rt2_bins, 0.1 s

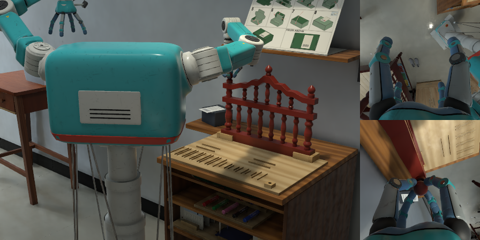R 589 -355 303, -3 0 -100, 18 98 0, 25, tips 0 -18 122, 20 0 122, 0 20 122, -19 0 122. L 440 312 504, 0 0 -100, 0 -100 0, 126, tips 0 73 123, 73 0 123, 0 -73 123, -73 0 123. Base. Camera -1501 -368 746, 95 11 -30, 11 -99 -1

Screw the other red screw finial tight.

0 128 128 128 127 129 89 235 128 128 128 128 128 128 128 128 128 128 128 128 128 128 128 128 128 128 0 128 128 128 128 128 128 128 128 128 128 128 128 128 128 128
